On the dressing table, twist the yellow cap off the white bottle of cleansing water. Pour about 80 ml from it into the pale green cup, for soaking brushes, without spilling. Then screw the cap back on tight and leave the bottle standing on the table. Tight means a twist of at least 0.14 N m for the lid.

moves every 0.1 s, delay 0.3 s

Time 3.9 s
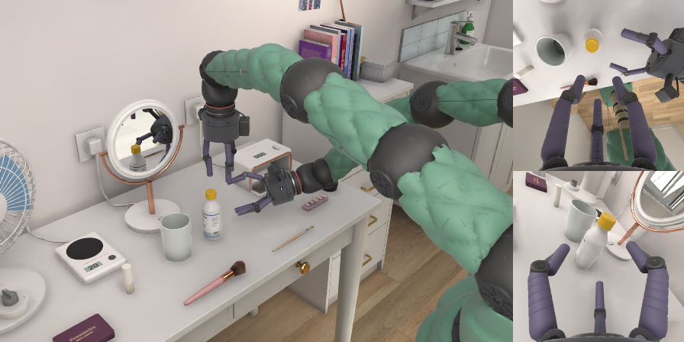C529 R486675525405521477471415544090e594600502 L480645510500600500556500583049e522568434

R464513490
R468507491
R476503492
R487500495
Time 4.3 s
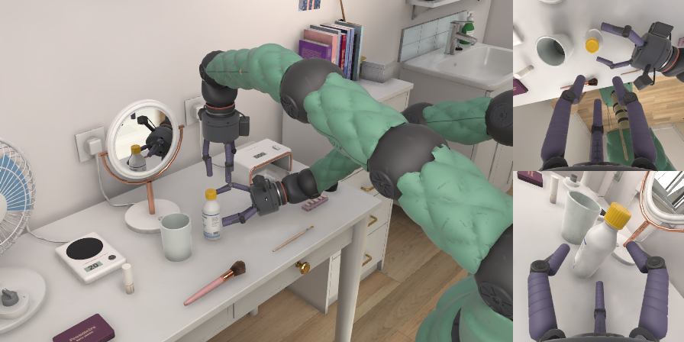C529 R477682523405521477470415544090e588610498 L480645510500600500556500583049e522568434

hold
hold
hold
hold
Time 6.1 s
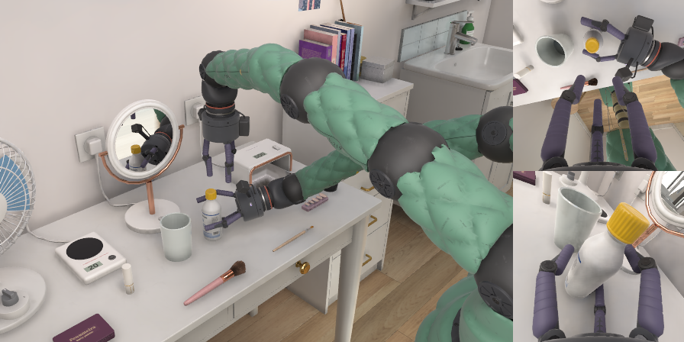C529 R467684521405521477471415545079e582619492 L480645510500600500556500583049e522568434

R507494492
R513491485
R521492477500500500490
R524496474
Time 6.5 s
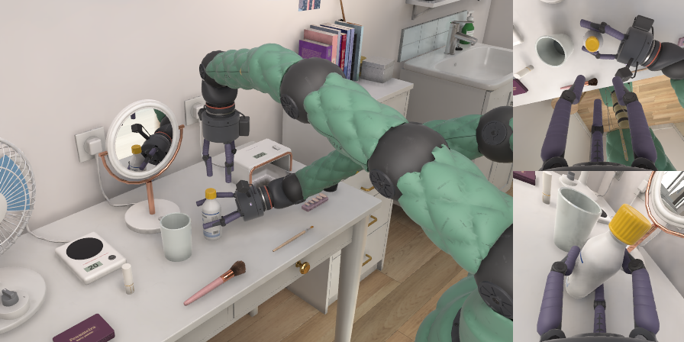C529 R467684521405521477471415544062e582619492 L480645510500600500556500583049e522568434

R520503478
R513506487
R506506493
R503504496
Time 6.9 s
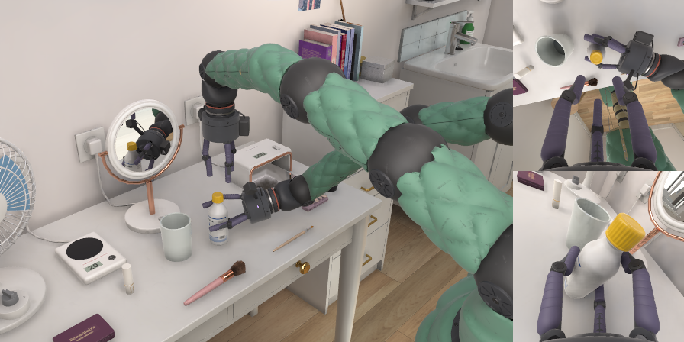C529 R473682515405521478471415544063e585609494 L480645510500600500556500583049e522568434

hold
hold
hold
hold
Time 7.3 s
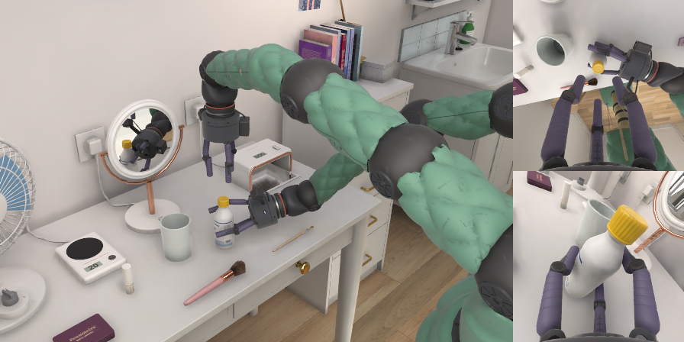C529 R476684512405521477471415544064e587608495 L480645510500600500556500583049e522568434

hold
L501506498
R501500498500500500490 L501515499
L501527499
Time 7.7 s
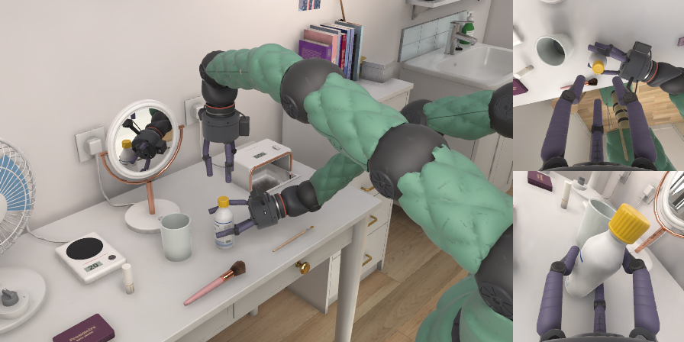C529 R476684512405521477471415544063e587608495 L480645510500600500556500583049e522568434

L501534499
L500538499
L500538498
R500499499500500500504 L500530498
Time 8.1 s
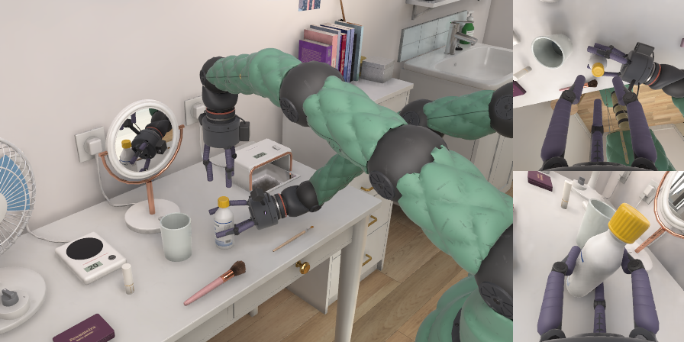C529 R476684512405521477471415544061e587608495 L480649510500600500556500583049e522570435

L501521498
L501509499
hold
hold
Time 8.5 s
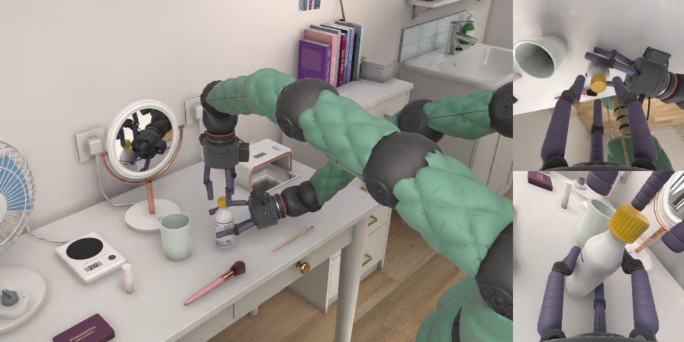C529 R476684512405521477471415544060e587607495 L480662510501600499556500583049e521577436

hold
L501498499500499500473
L501499499500498500500
L501499499500497500500
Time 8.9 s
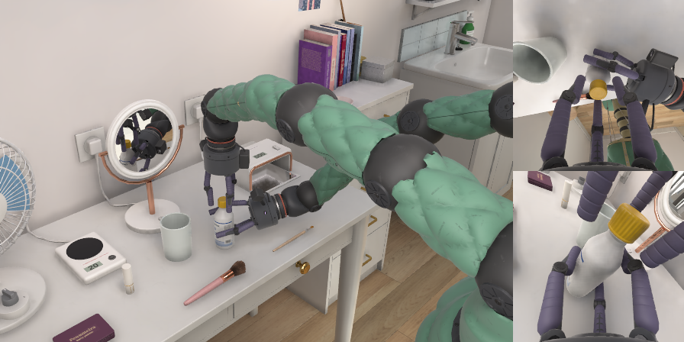C529 R476684512405521478471415544060e587607495 L480665510500600500556500583049e521578436

L501499498500497500500
L501498498500497501500
L501498498500496500500
L501498498500489500500
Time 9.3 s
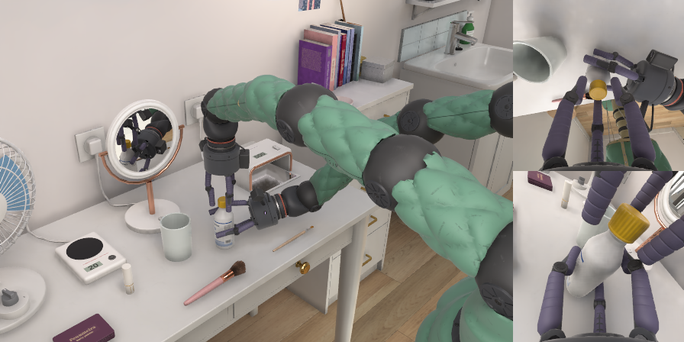C529 R476684512405521478471415544060e587607495 L480665510500600500555500584042e521579436

L501498499500479500492
L501497499500460500500
L501497499500443501500
L501497498500430501500
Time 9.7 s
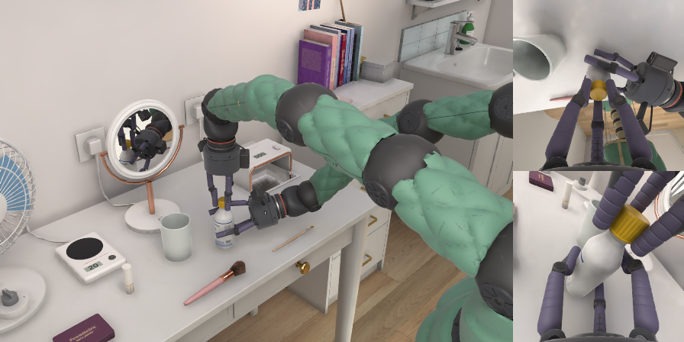C529 R476684511405521477470415544060e587608495 L480665510500600500551500586027e521579436

L501496498500426501500
L501496498500425500500
L501496498500426500500
L501496498500426500500
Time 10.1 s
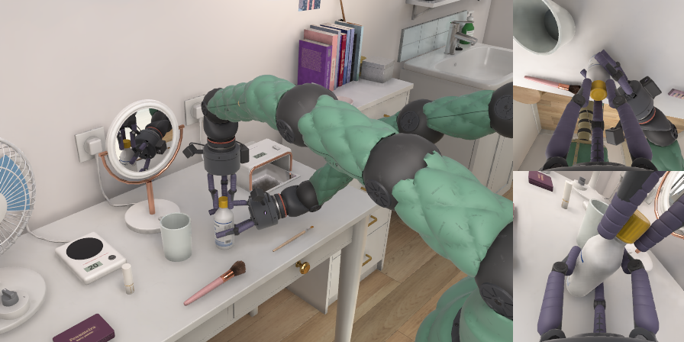C529 R476684511405521477471415544060e587608495 L480665510500600500495500600027e521579436

L501496498500426500500
L502496498499425500500
L502495498499425500500
L502495498499425500500
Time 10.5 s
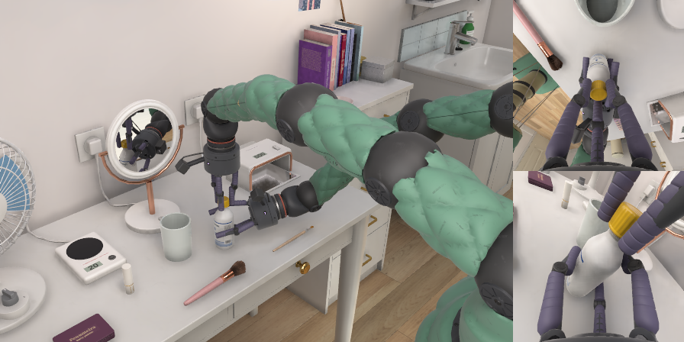C529 R476684511405521477471415544060e587607495 L480665510500600500420500560026e521578436

L502495498500426500500
L501495498500426500500
L501495498500426500500
L501495498500425499500e499506503
